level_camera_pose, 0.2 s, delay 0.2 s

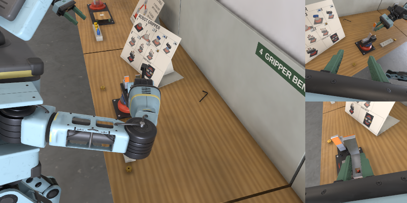R -59 767 1059, -12 57 81, 99 -1 15, 21. L -358 569 1350, 75 57 -33, -40 0 -92, 60. Base. Camera 938, 0 63 78, 100 -1 0
R485692515488557581599499515021 L410642587575557467460500408060 B500500500

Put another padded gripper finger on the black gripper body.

R475692516477557579596500528001
